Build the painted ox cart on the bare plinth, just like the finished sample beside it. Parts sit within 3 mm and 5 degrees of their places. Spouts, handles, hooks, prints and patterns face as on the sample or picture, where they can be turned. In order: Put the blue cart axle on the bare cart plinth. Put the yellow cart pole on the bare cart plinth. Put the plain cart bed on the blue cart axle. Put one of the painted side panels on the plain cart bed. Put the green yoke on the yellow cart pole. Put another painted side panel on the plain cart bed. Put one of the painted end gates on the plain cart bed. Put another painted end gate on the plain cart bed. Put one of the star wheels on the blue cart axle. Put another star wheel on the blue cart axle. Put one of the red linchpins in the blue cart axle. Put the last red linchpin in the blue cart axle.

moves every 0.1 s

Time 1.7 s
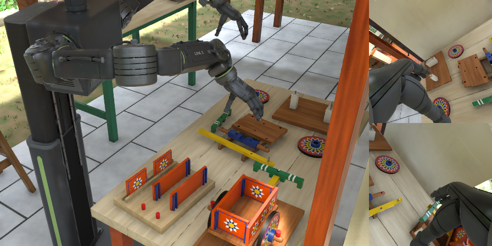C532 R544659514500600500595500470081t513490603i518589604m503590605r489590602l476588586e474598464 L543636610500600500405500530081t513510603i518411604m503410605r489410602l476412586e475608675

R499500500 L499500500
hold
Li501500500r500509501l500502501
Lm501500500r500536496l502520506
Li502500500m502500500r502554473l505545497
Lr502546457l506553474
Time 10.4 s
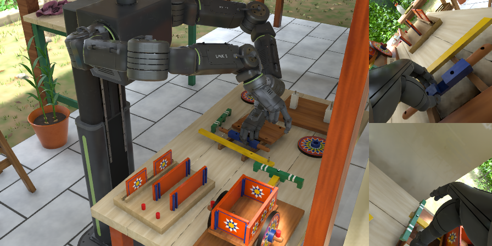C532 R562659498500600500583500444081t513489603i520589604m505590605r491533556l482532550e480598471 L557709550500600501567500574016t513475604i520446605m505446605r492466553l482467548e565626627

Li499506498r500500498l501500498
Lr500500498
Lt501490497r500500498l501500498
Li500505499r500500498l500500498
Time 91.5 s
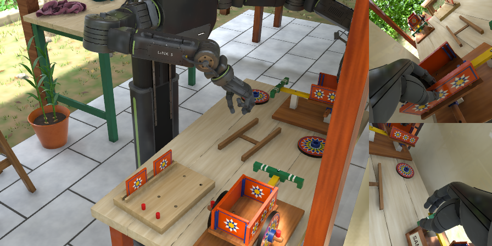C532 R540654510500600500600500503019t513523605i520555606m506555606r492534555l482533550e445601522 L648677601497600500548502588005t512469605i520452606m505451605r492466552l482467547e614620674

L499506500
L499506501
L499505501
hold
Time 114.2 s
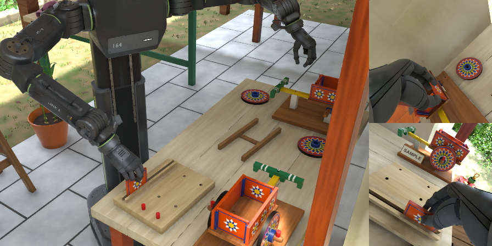C532 R465696487515597519578501437006t513530605i520548606m505549606r492534555l482533550e382620524 L606654591500600500421500562017t513476605i520446605m505446605r492466555l483467550e566616678

Rt500506499i500493499m500494499
Rt500502500i500496500
Rt500504498i499498499m500499499
Rt500505498r500500499l501500499
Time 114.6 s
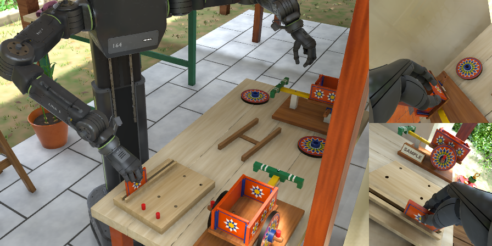C532 R465697487515597519578501437003t513530605i520546606m505546605r492534555l482533550e382621524 L605654591500600500421500562017t513476605i520446605m505446605r492466555l483467550e566616678

Rr500500498
Rl500501498
R499498501 L498500500500501500500
R500489501 L490500493500506500500
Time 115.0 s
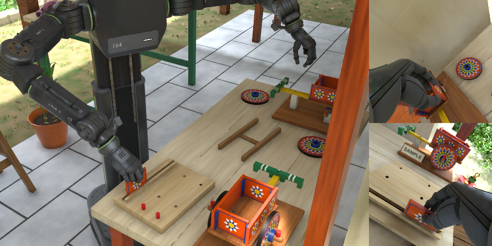C532 R465697487515597519578501437003t512531605i520547605m505547605r492534553l482534548e382621524 L605654591500600500422500562017t513476605i520446605m505446605r492466555l483467550e566616678

R501479500499501499500e497485500 L480500483500512500500
R509468499497504498500e499479499 L468501472500520500500
R519463499495508497500e507473498 L459501464500526500500
R533461499493511497500e517476496 L452501459499531500500
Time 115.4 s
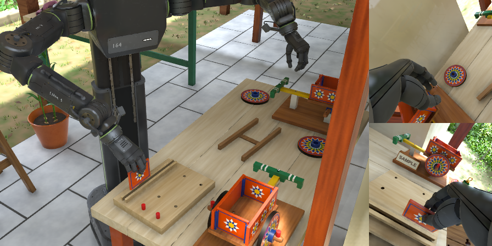C532 R469687486518597515574497433003t512531604i520547605m505547605r492534553l482534548e382615524 L595654581500600501438499578017t513476605i520446605m505446605r492466555l483467550e568615675

R543461498491515496500e523485495 L450500457499533501500
R550461497489517495500e529496494 L449500456499533501500
R552462496487518494500e533502494 L449500455500533500500e509491465
R553462496487519493500e538502495 L448500455500533500500e509488461
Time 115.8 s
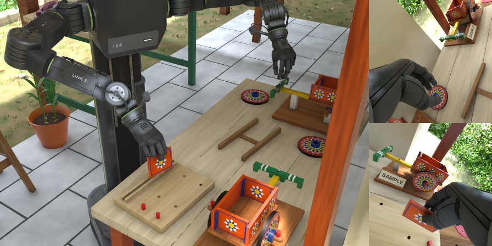C532 R486674485523597499560485422003t512531604i520547605m505547605r492534553l482534548e390612522 L578654566500600501471499596017t513476605i520446605m505446605r492466555l483467550e571614665

R554462496487519493500e545501496 L448500455499533500500
R554462496487519493500e552500498 L448500455499533501500
R554463496487519494500e555496502 L449500455499533501500
R553464497487518494500 L450500456499532501500
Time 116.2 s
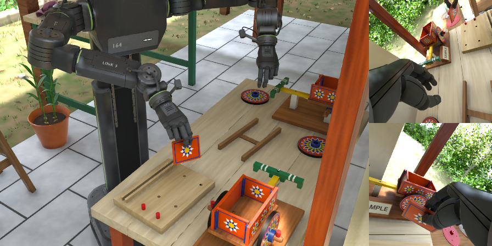C532 R504661482528594480541469414003t512531604i520547605m505547605r492534553l482534548e406611521 L561654551500600501509499600017t513476605i520446605m505446605r492466555l483467550e573610650

R551466497488517494500t502504499m500499500r499500499 L453500459499531500500
R542472498490514495500 L461500466499525500500
R532479499492511496500 L470500475499519500500
R518488500495507498500 L482500486499511501500e497496478
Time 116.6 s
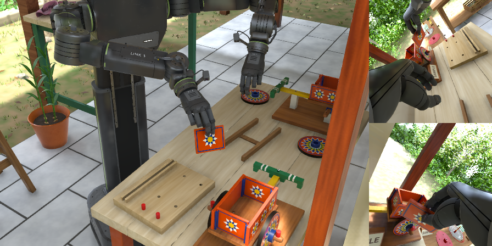C532 R518652480528590465525458413003t513531605i520547605m505548605r491534553l482534548e423610524 L549654540500600500536500593017t513476605i520446605m505446605r492466555l483467550e573609635

R508494501 L490500494e499498491
L496500499500502500500e499497495
hold
hold
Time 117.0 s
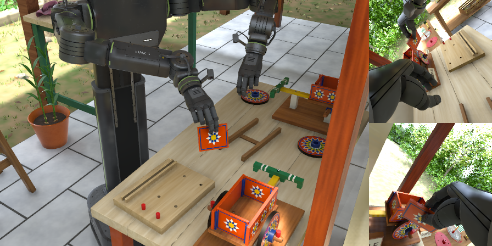C532 R519651480528589464523457413003t513531605i520547605m505548605r491534552l482534548e426610525 L548654539500600500539500592017t513476605i520446605m505446605r492466555l483467550e572609633

hold
hold
B501501503
B503503510
B506507522
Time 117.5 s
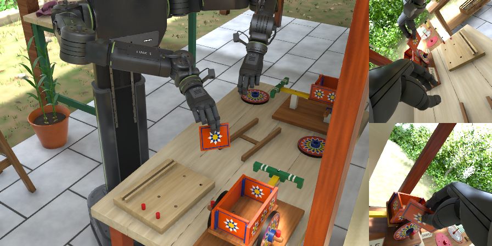C532 R521651481528589464525457413003t513531605i520547605m505548605r491534552l482534548e428610525 L549654540500600500538500592017t513476605i520446605m505446605r492466555l483467550e573608634

B509511534
R502501501 B512515544
B514518553
B515521562
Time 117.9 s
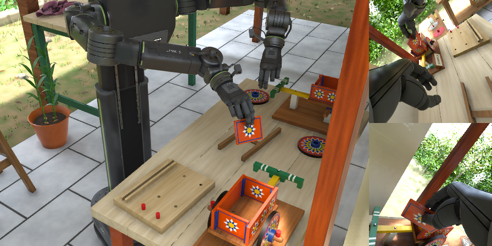C532 R548651491533589468535457417003t513531605i520547605m505548605r491534552l482534548e450610522 L568654553500600500526500597017t513476605i520446605m505446605r492466555l483467550e580608649

Rt500503499m500498499 B517523569
B519524574
B519525577
B519526579
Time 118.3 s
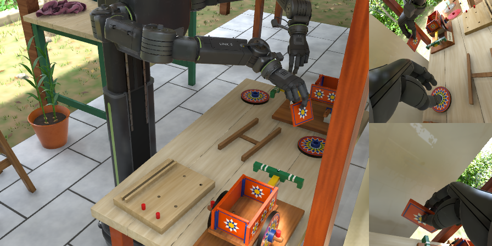C532 R590651516539589476553457427003t513531605i520547605m505547605r491534552l482534548e488610525 L597654581500600500505500600017t513476605i520446605m505446605r492466555l483467550e587609677

B520526578
B519526576
B518524572
B517522566
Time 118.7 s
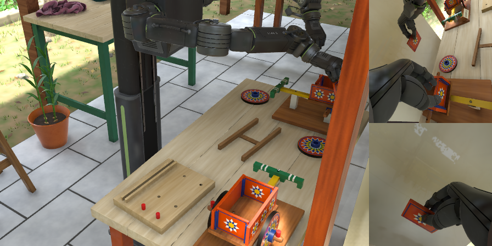C532 R628651551543589485568457440003t513531604i520547605m505547605r491534552l482534548e526610537 L619654616499600500482500598017t513476605i520446605m505446605r492466555l483467550e587609707

R497500500500500499500 B515519559
R498500499 B513517550
L498500499 B510513541
B508510530
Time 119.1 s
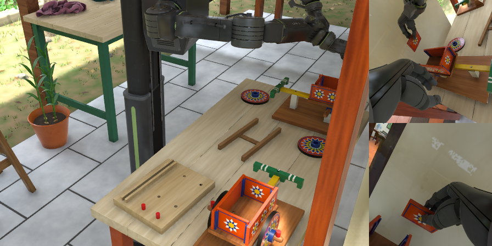C532 R648651580545589492576457452003t513531604i520547605m505547605r491534552l482534548e549610550 L630654642499600500467500594017t513476605i520446605m505446605r492466555l483467550e584609727

B505506518
B502502507
hold
hold
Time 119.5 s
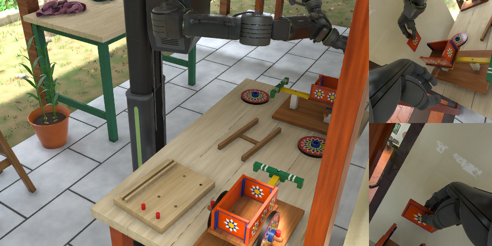C532 R652651586546589493577457454003t513531604i520547605m505547605r491534552l482534548e554610553 L631654648499600500464500593017t513476605i520446605m505446605r492466555l483467550e583609732

hold
hold
hold
hold
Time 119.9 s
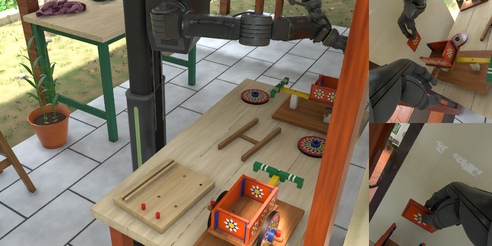C532 R652651586546589493578457454003t513531604i520547605m505547605r491534552l482534548e554610553 L631654648499600500464500593017t513476605i520446605m505446605r492466555l483467550e583609731

R498502499
R498511500498502499500
R498522500496504498500
R498528500496505498500
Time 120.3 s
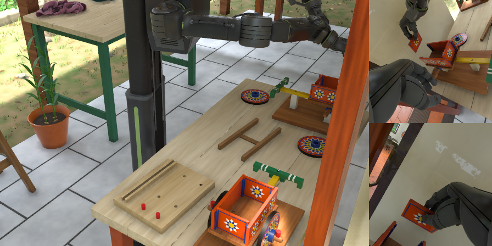C532 R652654586546588491576455454003t513531604i520547605m505547605r491534552l482534548e555612554 L631654648500600500464500593017t513476605i520446605m505446605r492466555l483467550e583609731

R499527500
R499519500
R498509500500500499500
R498503500
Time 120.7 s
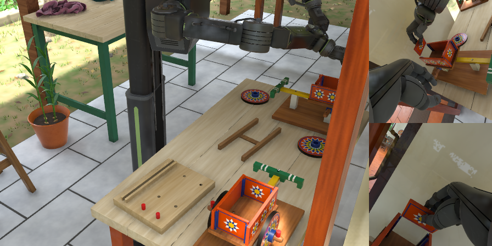C532 R652661586547587488574453452003t513531604i520547605m505547605r491534552l482534548e556617555 L631654648499600500464500593017t513476605i520446605m505446605r492466555l483467550e583609731

hold
hold
R499503499
R499505499
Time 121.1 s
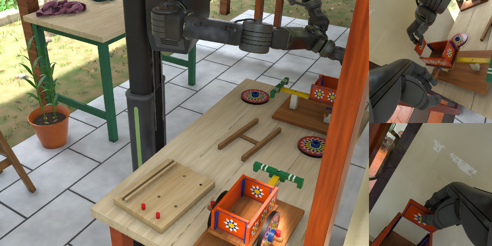C532 R652662586547587488574453452003t513531604i520547605m505547605r491534552l482534548e556617555 L631654648499600500464500593017t513476605i520446605m505446605r492466555l483467550e583609731

R499506499
R499505499
R499504500
R499503501
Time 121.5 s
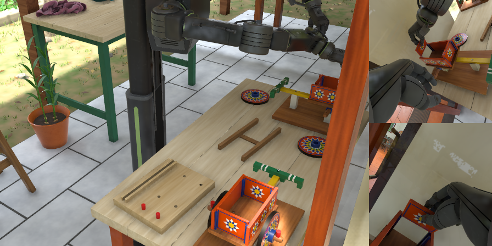C532 R652663585547587488574453452003t513531604i520547605m505547605r491534552l482534548e556618555 L631654648499600500464500593017t513476605i520446605m505446605r492466555l483467550e583609731

R499502501
R499502500501501499500e500498501
R498502499503501498500
R498502498503500498500
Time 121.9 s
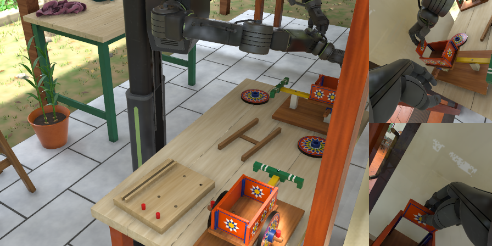C532 R652664586548587489573453451003t513531604i520547605m505547605r491534552l482534548e556618555 L631654648499600500464500593017t513476605i520446605m505446605r492466555l483467550e583609731

R497502498503500498500
R497502498503500498500
R497502499503500498500
R497502500
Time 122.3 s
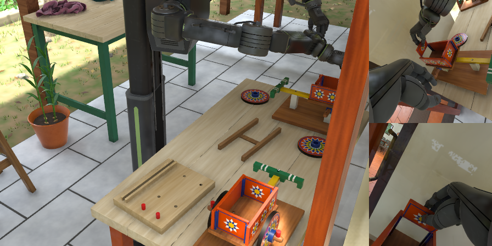C532 R651664585550586492573453450003t513531604i520547605m505547605r491534552l482534548e555618554 L631654648499600500464500593017t513476605i520446605m505446605r492466555l483467550e583609731

R497502500501500501500
R499501499502500503500
R503500497505500509500
R507499495509500514500
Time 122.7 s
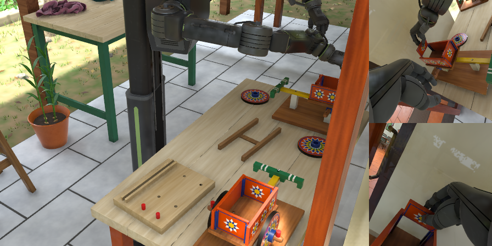C532 R652665585545589495575459448004t513531604i520547605m505547605r491534552l482534548e555618554 L631654648499600500464500593017t513476605i520446605m505446605r492466555l483467550e583609731

R510499493512500518500
R511499492513500520500
R512500492513500520500
R511501492513500519500
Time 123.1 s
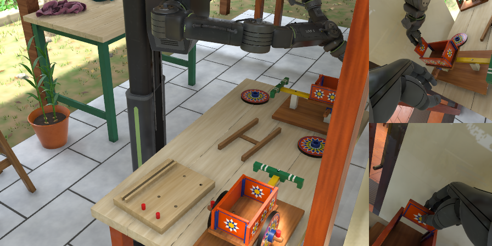C532 R655665582524597509581485444003t513531604i520547605m505547605r491534552l482534548e557617558 L631654648500600500464500593017t513476605i520446605m505446605r492466555l483467550e583609731

R508501495510500513500
hold
hold
hold
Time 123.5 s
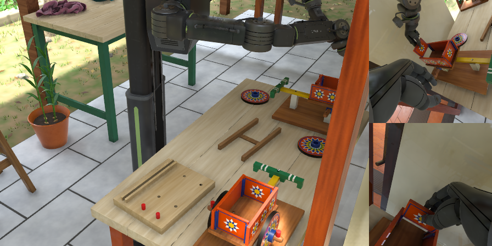C532 R656665582515598516582496443003t513531604i520547605m505547605r491534552l482534548e559618562 L631654648500600500464500593017t513476605i520446605m505446605r492466555l483467550e583609731

hold
R499506499500500501500
R498511499501499501500
R498516499
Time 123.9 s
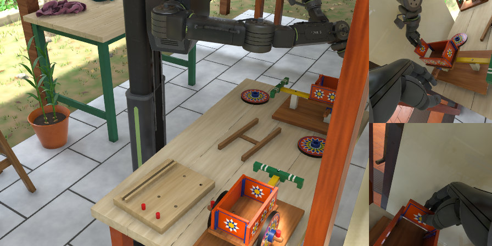C532 R656667582514598516582497444003t513531604i520547605m505547605r491534552l482534548e559619563 L631654648499600500464500593017t513476605i520446605m505446605r492466555l483467550e583609731

R498519500
R499520500
R499520500e502507505
R499519500
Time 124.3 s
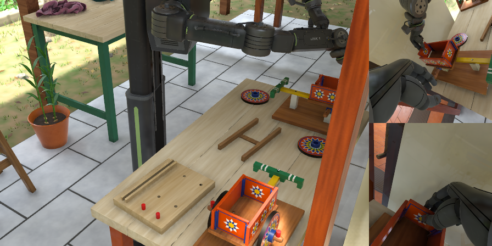C532 R656674582514598517583498444003t513531604i520547605m505547605r491534552l482534548e559622563 L631654648499600500464500593017t513476605i520446605m505446605r492466555l483467550e583609731

R498517500
R498512500
hold
hold
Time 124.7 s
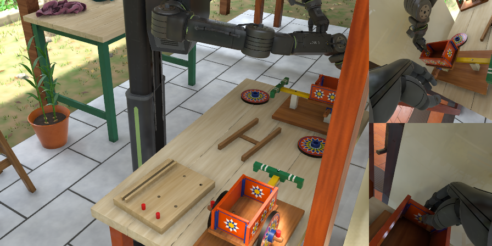C532 R656677582514598517583498444003t513531604i520547605m505547605r491534552l482534548e559624564 L631654648499600500464500593017t513476605i520446605m505446605r492466555l483467550e583609731

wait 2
Rt500502500i500499500m500499500
R499499500t499500500i500499500m500499500
R499498500t500499500i500501500m500501500
R499496500t500498500i500502500m500502500
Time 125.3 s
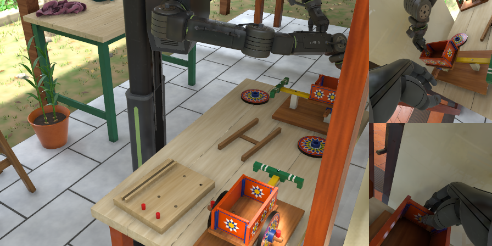C532 R656677582514598517583498444005t512530605i520547606m505548605r491534552l482534548e559623564 L631654648499600500464500593017t513476605i520446605m505446605r492466555l483467550e583609731

R498488499t500498500i500503500m500503500
R496479498500500501500t500501500i500499500m500499500
R487474491t500496500i500505500m500505500r500500501l500500501
R476475482498498502500t500491500i500510500m500510500r500500502
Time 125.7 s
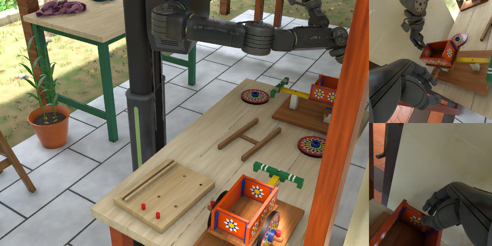C532 R654670580513598516583498444010t512528605i520550606m505551605r491534553l482534548e558621562 L631654648499600500464500593017t513476605i520446605m505446605r492466555l483467550e583609731

R462483470497497503500t500485500i500516500m500516500l501499502
R452492462495496504500t500486500i500515500m500514500r500500502e469485443
R446500458495495504500e463488442 Le501497498
R445508458495495505500e460493447
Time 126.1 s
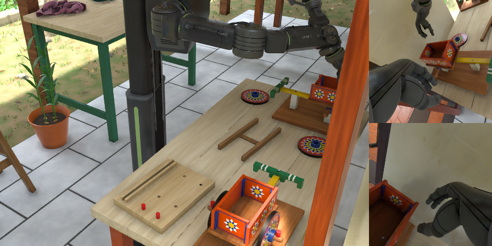C532 R640667568510599512585498448040t512513605i520566606m505566605r491534555l482533550e549615544 L631654648499600500464500593017t513476605i520446605m505446605r492466555l483467550e583608731

R449523462495495505500e464502457
R455538466495495505500e469510467
R460550470494495505500
R464555473494495505500
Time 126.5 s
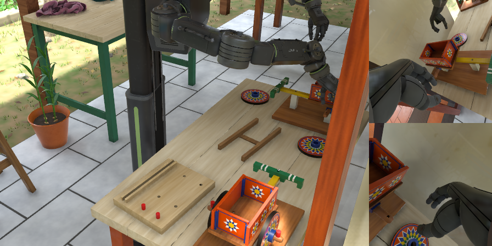C532 R625679557504600505588499453042t512512605i520567606m505567605r491534555l482533550e538617531 L631654648499600500464500593017t513476605i520446605m505446605r492466555l483467550e583608731

R467557476495495505500
R471555480496496504500
R479548486497497503500e492519496
R488537492e497514500
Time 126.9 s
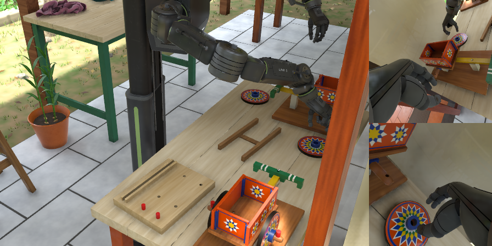C532 R616697550500600501590501457042t512512605i520567606m505567605r491534555l482533550e532625527 L631654648500600500464500593017t513476605i520446605m505446605r492466555l483467550e583608731

R494524497e501508502
hold
hold
hold
hold
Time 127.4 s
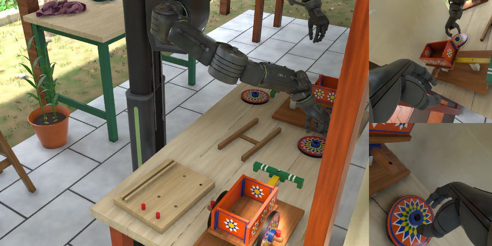C532 R615701550499600501590501457042t512512605i520567606m505567605r491534555l482533550e532627528 L631654648500600500464500593017t513476605i520446605m505446605r492466555l483467550e583608731

R501507500
R501515499500500499500
R501522499
R501525499t500505500i500497500m500497500
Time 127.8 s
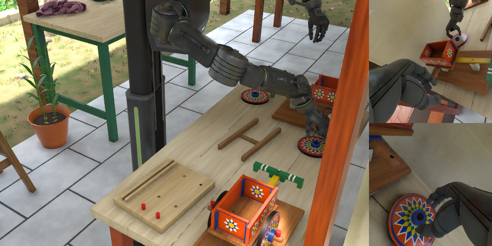C532 R616706550500600501590500457042t512512605i520567606m505567605r491534555l482533550e533629528 L631654648500600500464500593017t513476605i520446605m505446605r492466555l483467550e583608731

R500523500t500507500i500495500m500495500
R499520500i500495500m500495500
R499513500t500506500i500494500m500495500
Rt500505500i500494500m500495500
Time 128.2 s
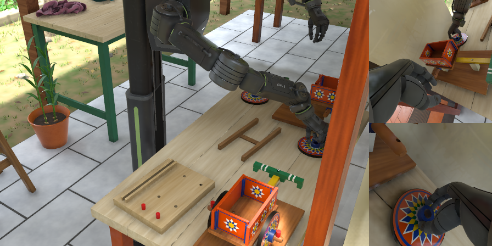C532 R616712550500600501590500457029t512519605i520561606m505561605r491534555l482533550e534633530 L631654648500600500464500593017t513476605i520446605m505446605r492466555l483467550e583608731

Rt500506500i500494500m500495500
Rt500500499m500499500
Rt501506498i499497499m500498499
Rt501510497i499496498m500497498r500500497l500500498
Ri499497499m500497499
R499498500
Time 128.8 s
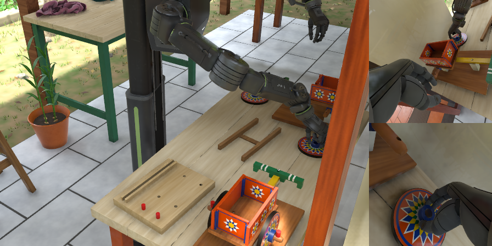C532 R616712550500600501590500457026t512521604i520558605m505559605r491534553l482533548e534634530 L631654648499600500464500593017t513476605i520446605m505446605r492466555l483467550e583608731

R499489500i499496499r500500498l501500498
R499478500501500499500t501508499i499495499m500496499r500500498
R499465499507501495500r500500498l501501498e487483486
R498457499515501491500e479480480
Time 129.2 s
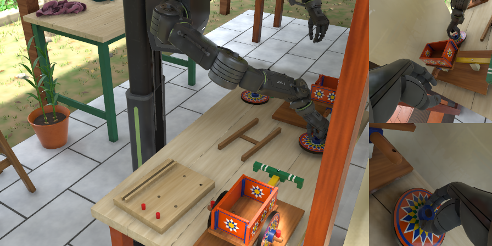C532 R616706550502600502590500457026t512521605i520559605m505559605r492534551l483533546e532631528 L631654648499600500464500593017t513476605i520446605m505446605r492466555l483467550e583608731

R498452499523502487500r500501498l500500498
R497451498527502485500
R497451498530502484500
R498451498531502483500
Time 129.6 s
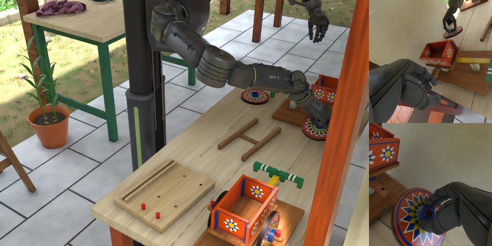C532 R616690550517594529589498455026t512521605i520559605m505559605r492535549l482533545e521626520 L631654648499600500464500593017t513476605i520446605m505446605r492466555l483467550e583608731

R499453500532503483500
R500456502531503482500r500501499l500501500
R502465509531503482500
R506477516531502482500
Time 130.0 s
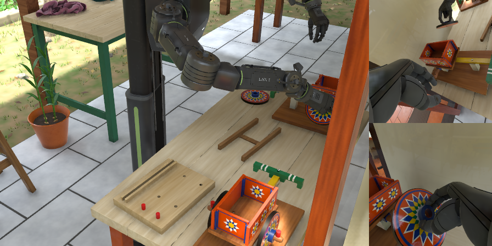C532 R617674552536573559587497451026t512521605i520559605m505559605r492535549l482534544e511626516 L631654648499600500464500593017t513476605i520446605m505446605r492466555l483467550e583608731

R509496522531502482500
R511515524531502483500
R508534519532502483500
R505547513531502483500
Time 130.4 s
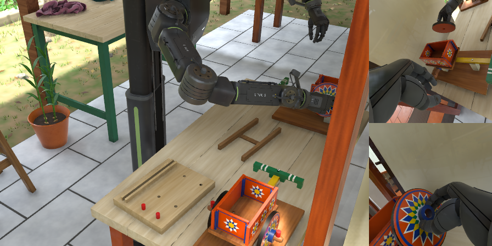C532 R621675560548539578585498448026t512521605i520559605m505559605r492535549l482534544e510641519 L631654648499600500464500593017t513476605i520446605m505446605r492466555l483467550e583608731

R503555509530503483500
R502557509527503485500
R502549509519503489500
R502538509511502494500
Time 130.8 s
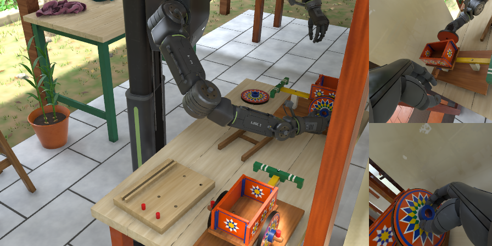C532 R623691562554505584584500446026t512521605i520559605m505559605r492535549l482534544e515658530 L631654648500600500464500593017t513476605i520446605m505446605r492466555l483467550e583608731

R501523507
hold
hold
hold
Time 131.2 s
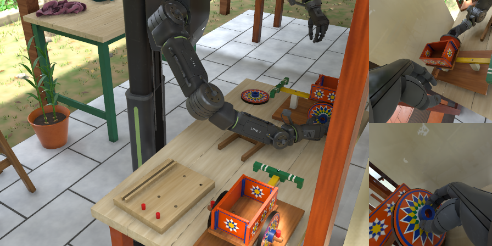C532 R623697564555500583583500445026t512521605i520559605m505559605r492535549l482534544e517661534 L631654648500600500464500593017t513476605i520446605m505446605r492466555l483467550e583608731

Rt500508498i500496499l500501499
hold
hold
R501501502501499498500
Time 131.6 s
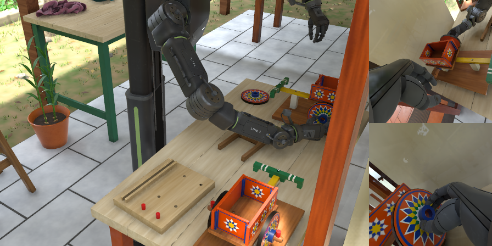C532 R623697564555500583583500445025t511521605i520558605m505559605r492536548l482535543e517661534 L631654648499600500464500593017t513476605i520446605m505446605r492466555l483467550e583608731

R502501503502499497500
R503501506
R504501507502499499500
R505501510
